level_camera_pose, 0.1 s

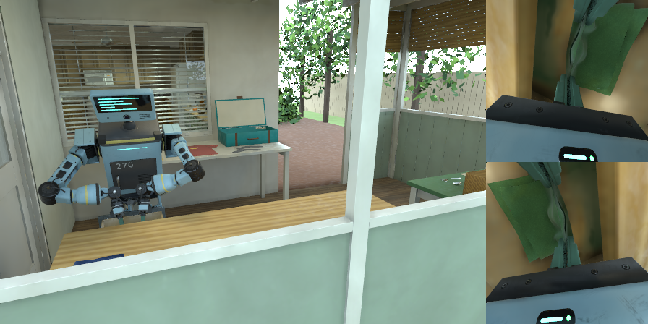R -666 802 1582, 26 90 -35, 29 -42 -86, 4. L -569 804 1613, 2 90 -44, -29 43 86, 3. Base. Camera 1547, 0 26 96, 100 2 0
R333701645526590465529458414004 L358701653502590456471543586003 B500500500

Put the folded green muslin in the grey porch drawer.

R334701645526590464529457414006 L358702653502589454471544585000
